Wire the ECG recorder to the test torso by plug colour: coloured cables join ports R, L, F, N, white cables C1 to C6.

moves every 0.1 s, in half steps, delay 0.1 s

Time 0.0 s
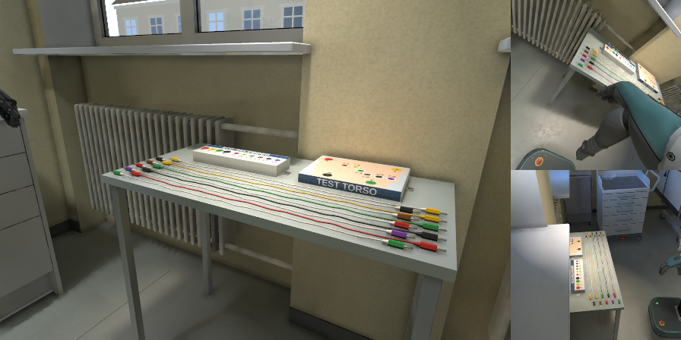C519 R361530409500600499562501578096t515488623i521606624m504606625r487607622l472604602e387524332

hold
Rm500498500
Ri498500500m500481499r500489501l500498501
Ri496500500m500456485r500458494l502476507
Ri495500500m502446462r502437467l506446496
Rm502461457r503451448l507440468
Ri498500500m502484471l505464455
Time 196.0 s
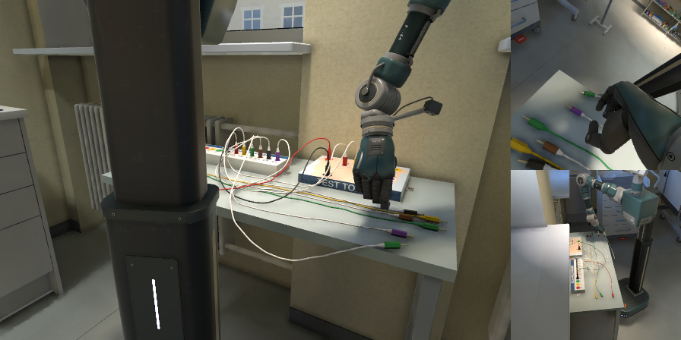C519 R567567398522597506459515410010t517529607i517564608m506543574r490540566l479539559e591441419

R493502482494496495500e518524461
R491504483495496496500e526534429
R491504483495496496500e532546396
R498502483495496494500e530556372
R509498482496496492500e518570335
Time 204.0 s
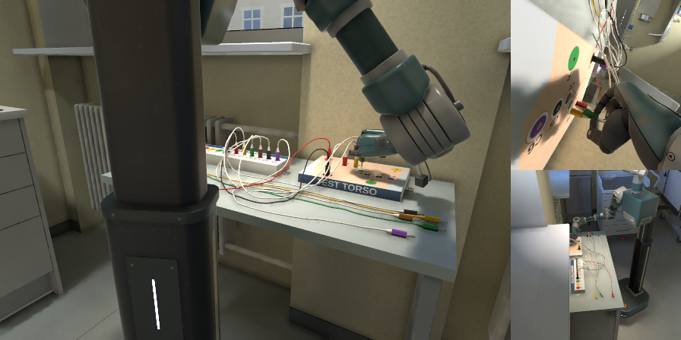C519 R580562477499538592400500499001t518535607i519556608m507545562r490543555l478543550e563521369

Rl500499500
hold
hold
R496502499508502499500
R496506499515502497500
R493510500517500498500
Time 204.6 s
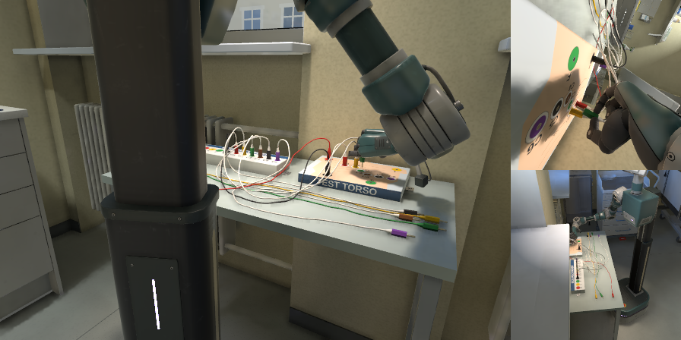C519 R580563477500535594400501500001t518535606i520556608m507545562r490543555l477542550e561522369

R497510500512500497500
R497512500
R498510499503500500500
R498508496
R498506493
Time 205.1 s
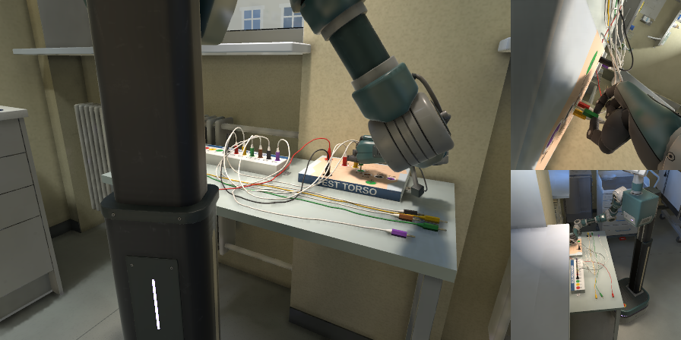C519 R580565477500528596400502500001t518535606i520556608m507545562r490543555l477542550e559524370

R496504492
R497504490
hold
Rt502511494i501489493m500500501r500500501l501500501
Rt502513493i502487492
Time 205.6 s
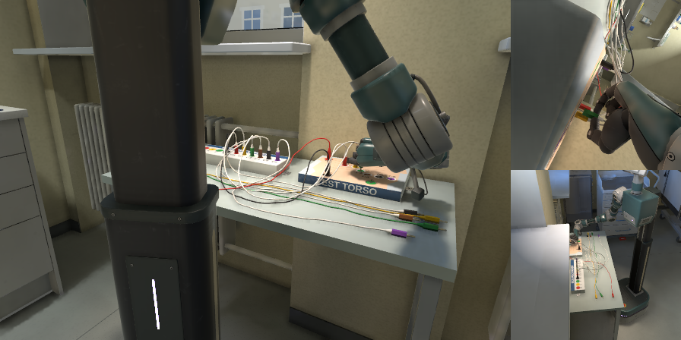C519 R580566476500528596400502500001t518535606i519556609m507545562r490543555l477542550e558524370

Rt503515492i503486491
Rt503517490i504484489
Rt503518489i504483487
Rt503519489i504482487
hold
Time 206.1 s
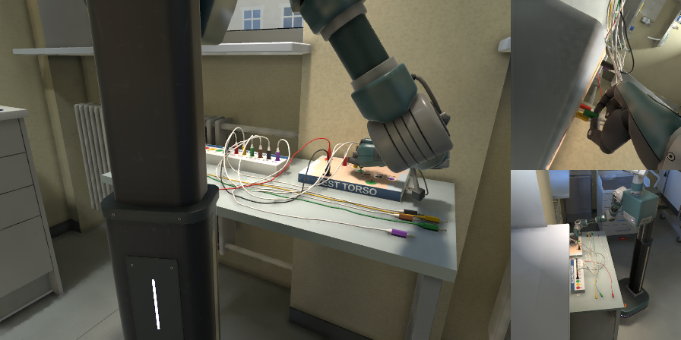C519 R580566476500528596400502500001t517535606i518556609m507545563r490543556l478542551e558524370

hold
R498502499t504523485i505478482e495504506
R498506499498500499500t504524484i505477481
R497512498
R498516496
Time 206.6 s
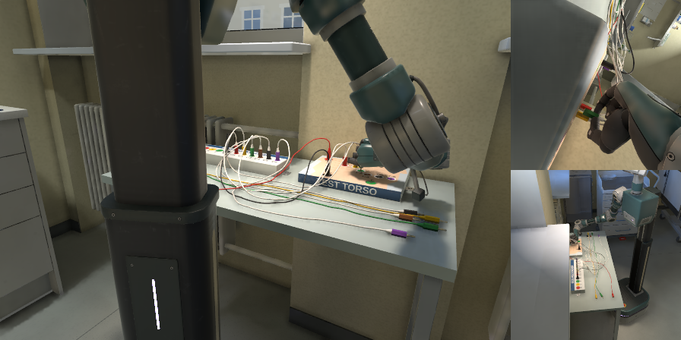C519 R580567476501529596400503500001t517535606i519556609m507545563r490543556l478542551e558524370

R498518496
R498522493
R498524493
R498522493497500500500
R498522493
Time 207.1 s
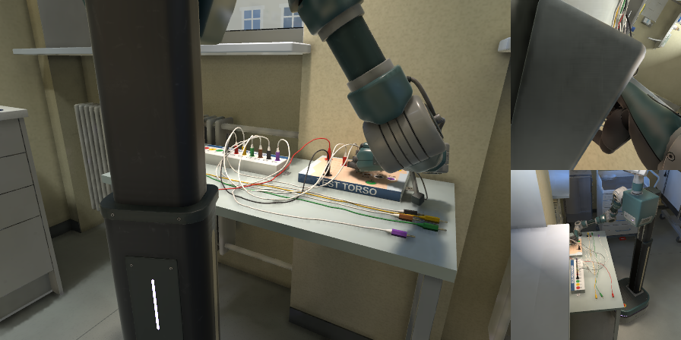C519 R580569475501528596400503500000t516536606i518557609m507545563r490543556l478542551e557525372

hold
R496520495
hold
hold
R499500502500500500500
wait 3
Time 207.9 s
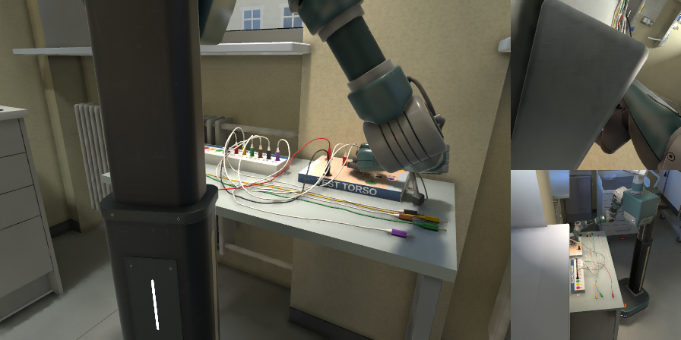C519 R580570476500528596400502500000t515536606i519557609m507545563r490543556l478542551e558525372

R497498500
R497498500500500500500
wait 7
R498510496498500499500t503515491i503484489
R498518493t500503499i500497499
Rt500499500i500501500
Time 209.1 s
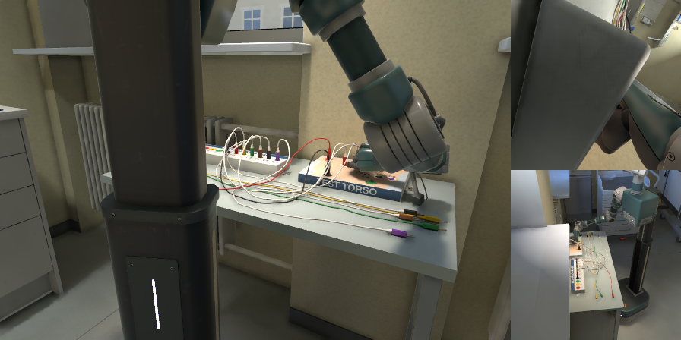C519 R580570476500528596400502500000t515536606i519557609m507545563r490543556l478542551e558525372

R496512495t501498500i500502500
R497496500t501498499i500502499
R497490500501500498500t501497500i500503500
R499488494t500494501i499507499m500499503r500498502l500499502
R500488487t501496500m500498507r500497504l501498503
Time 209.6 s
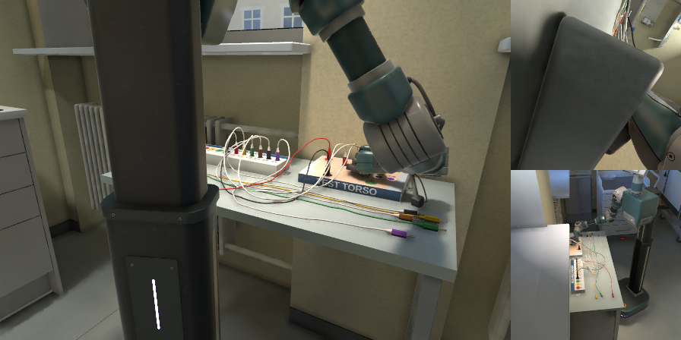C519 R580571475500529596400502500006t516532606i518560609m507545563r490543556l478542551e557525371

R500484477498500499500t501499500i499503499m500498507r500498507l501498505
R498478466496498499500m500500506
R500468450486496495500t501501500m500500505r500500504
R502460438476492492500t501500500l500500502
R509456429461488488500r500500502
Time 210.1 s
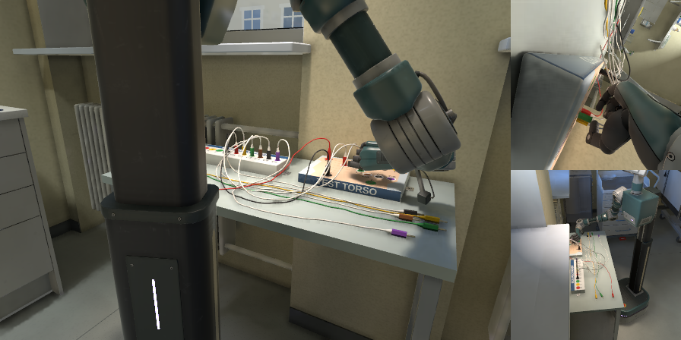C519 R580565467500535594400505498010t517530606i517565608m507543573r490540564l479539557e561519360

R515462421448484486500r500500502l500500502e568416451
R524476415439480481500
R528494413430478479500l501500501
R532506411426476479500
R532514411424476477500
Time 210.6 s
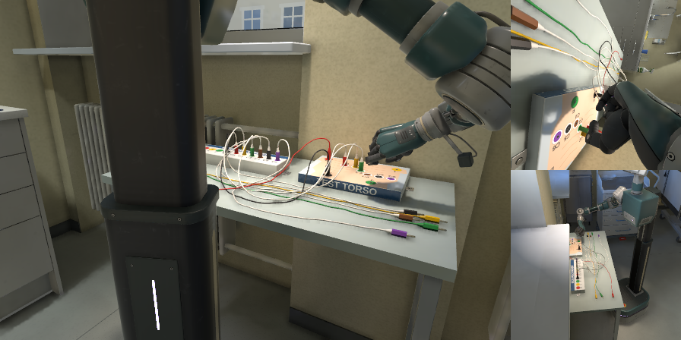C519 R585561446495575565403513478010t517529606i517565608m507543574r490540566l479539559e579495353

R534518410424476477500
R532520411424476477500
R530522417429478478500
R527526425435480480500
R524534435448484483500
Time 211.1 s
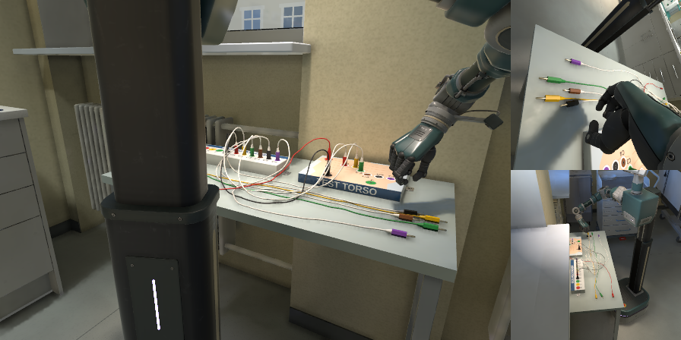C519 R593567424503599513412509453010t517529606i517565608m507543574r490540566l479539559e591479365

R520538447460488487500
R510540460473492492500
R503538472484494495500
R501530483491496498500
R499518492496498499500
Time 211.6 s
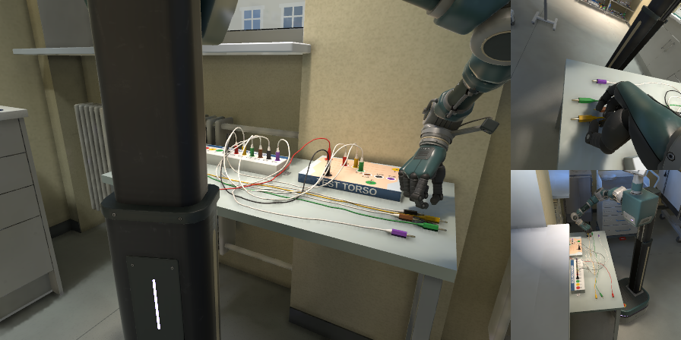C519 R598577410513597481418500443010t517529606i517565608m507543574r490540566l479539559e591486374

R499508494
hold
hold
hold
R497506500501496498500
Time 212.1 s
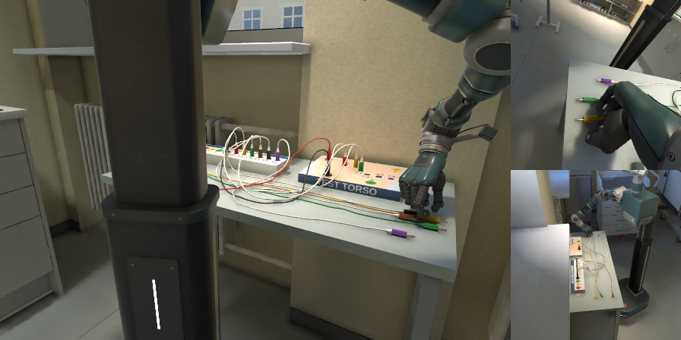C519 R599578409513597480418500443010t517529606i517565608m507543574r490540566l479539559e590487374

R498512499501492498500
R498518499
R498518499500496500500
R497514500
R497510498
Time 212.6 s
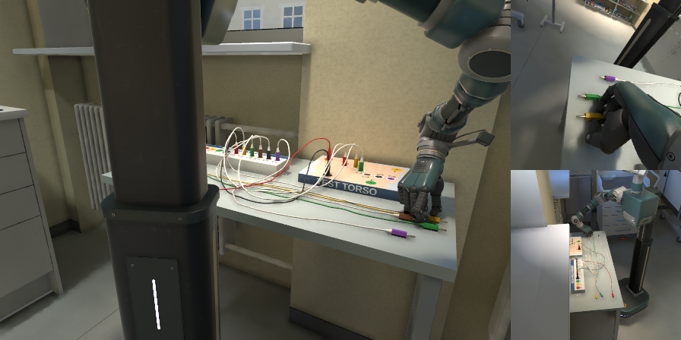C519 R599582410515597481420500439010t517529606i517565608m507543574r490540566l479539559e589490375

hold
hold
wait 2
Rt500505500i501495500
hold
Ri501495500
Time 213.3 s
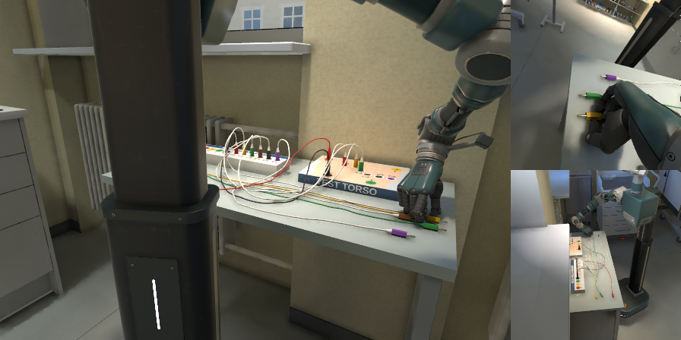C519 R599583409515597481420500439006t517532606i518562608m507543574r490540566l479539559e589490375

Rt500499500i500499499
Rt501504497i501493496m500500499r500500499l500500499
Rt501512493i502487492m500500497r500500497l500500498
Rt502517490i503484490l501500497
Ri503487492m500500497r500500497
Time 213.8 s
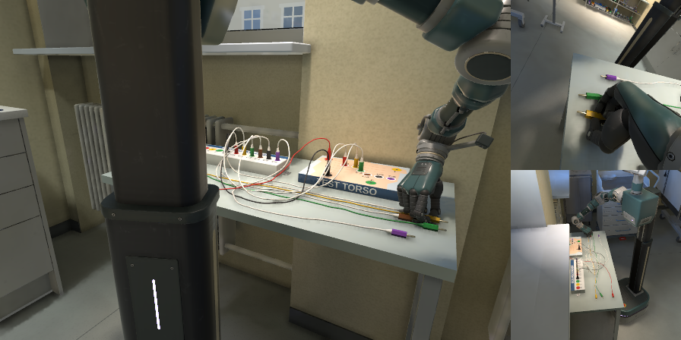C519 R599583409515597481420500439001t518535605i519557606m507543572r490540564l479539558e589490375

Rt501513494i502488495m500500497r500500497l501501498
Rt500508497i501492497m500500497r500500497l500500498
Rt499506498i501493498m500500497r500500497l500500498
Rt500506497i501493497m500500497r500500497l500500498
Rm500500497l500501498
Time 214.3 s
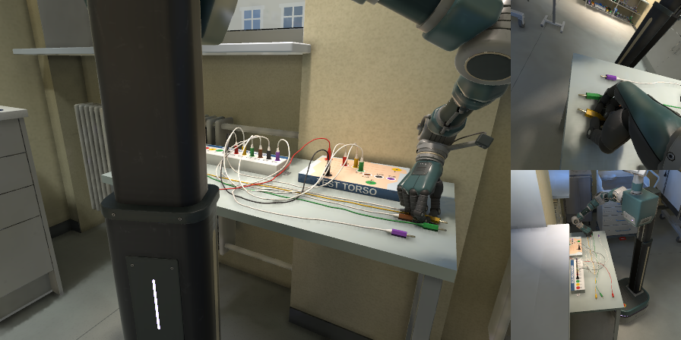C519 R599583409515597481420500439000t518535606i518557607m507543567r490540560l479540554e589490375

Rt500507496m500500497r500501498l500501498
hold
Rm500501498r500501498l500501499
R497496500
R497490500
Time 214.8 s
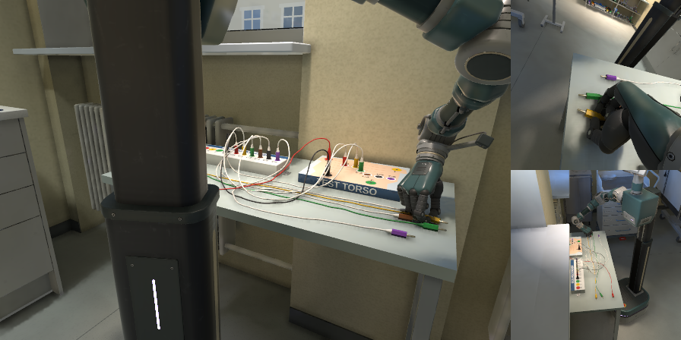C519 R599583409515597481420500439001t518535606i519557607m507544563r490541557l478541551e589490375

R496480505503500500500m500501500r499502499
R496468512508502503500
R498458526519504512500e510472487
R503448542531506521500t500508495e509468484
R508446559545510530500t500507496e508474483
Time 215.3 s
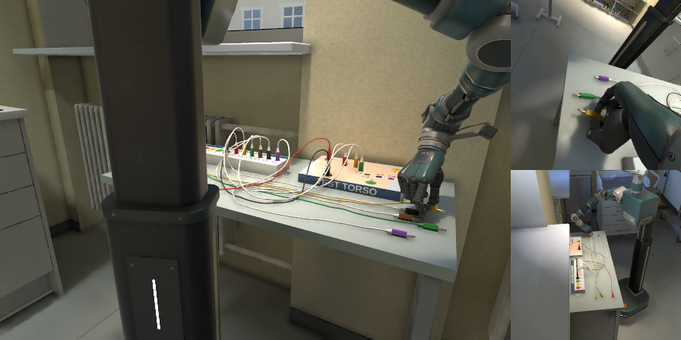C519 R598575415507599492419501441001t518535606i519557607m507545563r490543556l478541551e591484373

R513446575556512535500e501492486
R513452588564516539500t500508495
R514456597566520538500t500507496
R516466605569526532500t500509495i502492496
R517476613566534525500t500511494i502490494
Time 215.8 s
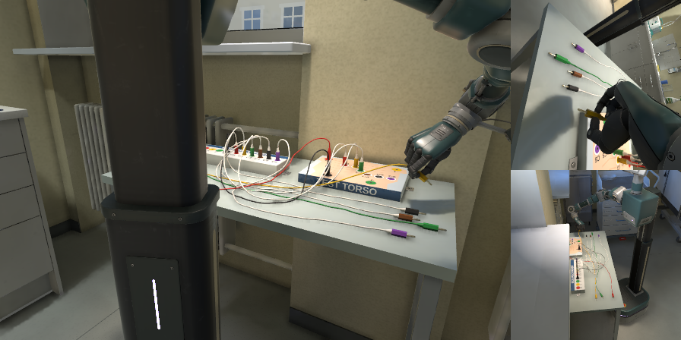C519 R601563440481587545410503456001t518535606i519557607m507545563r490543556l478541551e589488371

R517486619565542520500t501513493i502488493
R517492623562548515500t501514492i502487493
R515500619556548512500t502516490i503485491
R512504610550544510500t502517490
R509512590540536508500t502518489i503483490
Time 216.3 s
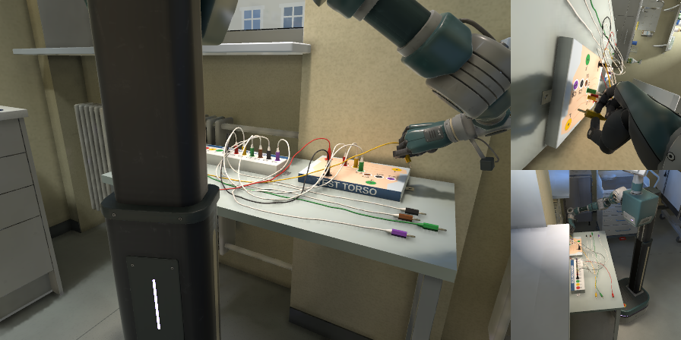C519 R607560471497551586400503494000t518535605i519557607m507545563r490543556l478541551e580506378

R505516566526526505500
R501516541516516502500
R499512522509510502500t502517491i503484491
R498506509504504501500t501512494i502488494m500500499r500501499l500501499
Rt501508496i502492496
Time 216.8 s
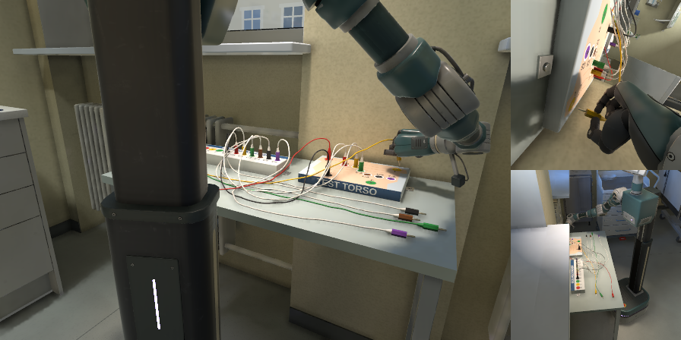C519 R609563481508538592400500509001t518535606i521557608m507545563r490543556l478542551e574513385

hold
R497500498t502509495
Ri499492496
hold
hold
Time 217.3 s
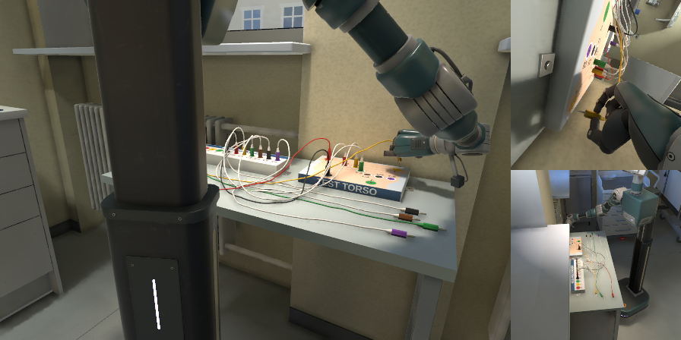C519 R609563482508538592400500508001t518535606i519557608m507545562r490544555l478542550e574513386

hold
hold
R495500496502500507500
R495504496503498515500
R494508498503498515500
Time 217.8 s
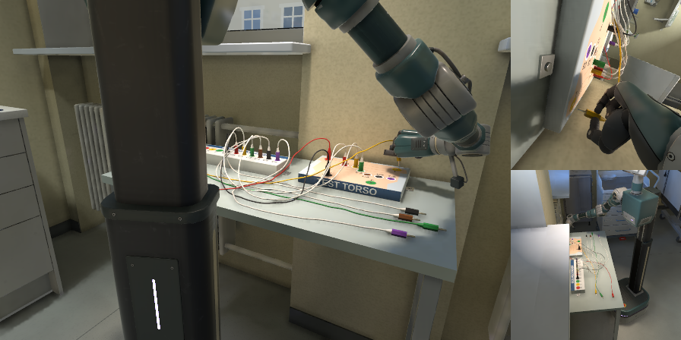C519 R609564481506537593400495508001t518535606i518557608m507545562r490544555l478542550e574513388

R496508499503498512500
R496508499
R497508498500500503500
R495506494
R496502489
